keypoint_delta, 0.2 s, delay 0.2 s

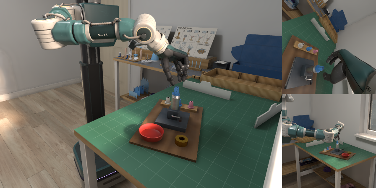R 141 192 603, 32 93 -19, 73 -11 68, 35, tips 15 22 124, 24 72 125, 6 72 125, -10 40 66, -22 39 59. Camera 1179, 1 39 92, 100 -4 0

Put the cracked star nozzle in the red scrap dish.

R500513500503500504497501498t500504500i500499500m500498500r500500500l500500500
